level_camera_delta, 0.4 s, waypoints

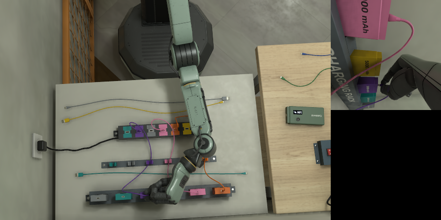R -53 1297 -42, -90 39 -20, 4 -39 -92, 0, tips 18 44 148, 24 62 150, 8 54 75, -12 36 83. Base. Camera 2269, 0 98 20, 100 0 0

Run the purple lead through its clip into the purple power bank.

R500498500500500500501t503511497i501486494m500499501r500500500 B500500500
